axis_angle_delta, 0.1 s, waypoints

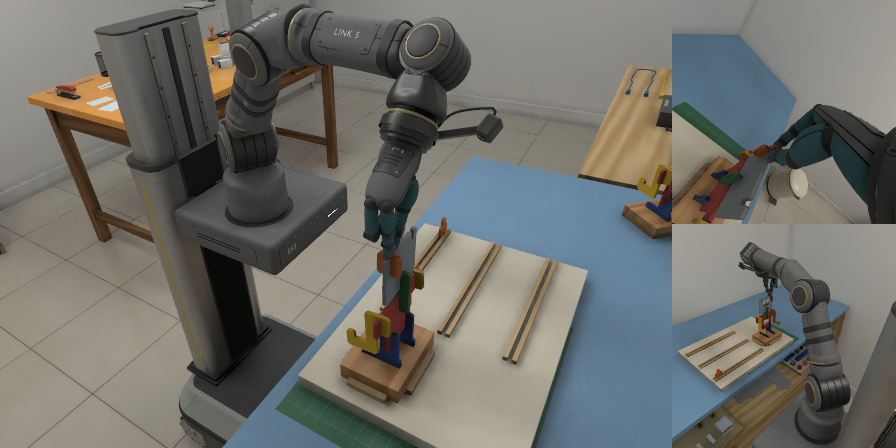R 509 -257 255, -1 -7 -100, -5 -100 7, 0, tips 13 29 105, 14 44 106, 6 38 54. Base. Camera 707 -646 586, -47 68 -56, 84 54 -5

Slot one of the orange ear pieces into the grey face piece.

position: 0.0 0.1 1.5; rotation: 0.68 -0.73 0.04 0.1; gripper: 1.3; thumb: 0.0 -1.0 -0.1; index: -0.2 1.5 0.1; middle: 0.0 -0.1 0.3
base: 0.0 -0.1 0.0
